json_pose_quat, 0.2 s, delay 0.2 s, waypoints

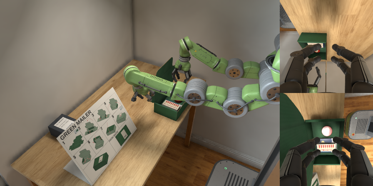R 572 -77 179, 2 0 -100, -100 2 -2, 31, tips 18 -23 147, 18 24 146, -18 23 146, -18 -24 146. L 663 197 201, -2 -50 -86, 100 -1 -1, 26, tips 19 21 147, 18 -21 147, -18 -21 147, -18 21 147. Base. Camera 143 1067 1042, 42 -65 -63, -84 -54 -1
{"right": {"position": [0.572, -0.077, 0.179], "rotation": [0.010, -0.702, 0.713, -0.007], "gripper": 0.031, "thumb": [0.018, -0.023, 0.147], "index": [0.018, 0.024, 0.146], "middle": [-0.018, 0.023, 0.146], "ring": [-0.018, -0.024, 0.146]}, "left": {"position": [0.663, 0.197, 0.201], "rotation": [0.178, 0.685, 0.680, -0.189], "gripper": 0.026, "thumb": [0.019, 0.021, 0.147], "index": [0.018, -0.021, 0.147], "middle": [-0.018, -0.021, 0.147], "ring": [-0.018, 0.021, 0.147]}, "base": [0.000, 0.000, 0.000]}

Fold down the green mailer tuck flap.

{"right": {"position": [0.576, -0.074, 0.278], "rotation": [0.002, -0.702, 0.712, 0.001], "gripper": 0.021, "thumb": [0.018, -0.021, 0.147], "index": [0.018, 0.021, 0.147], "middle": [-0.018, 0.021, 0.147], "ring": [-0.018, -0.021, 0.147]}, "left": {"position": [0.663, 0.198, 0.201]}}
